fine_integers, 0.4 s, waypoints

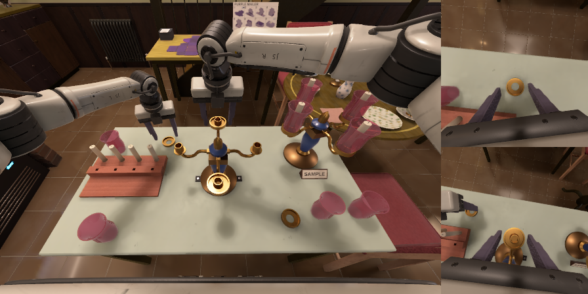R 564 9 193, 26 0 -97, 3 -100 1, 71. L 635 239 53, 14 4 -99, 26 -97 0, 76. Base. Head 0 50. Camera 147 0 552, 64 0 -77, 0 -100 0
56425,860,19317,31124,503,4087,7065,63531,23876,5277,-30861,-4001,-2234,7572,0,0,0,0,8722

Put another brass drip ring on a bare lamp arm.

56448,856,22316,31123,504,4091,7065,63539,23826,2111,-30861,-3999,-2233,7572,0,2,-2,3,8724
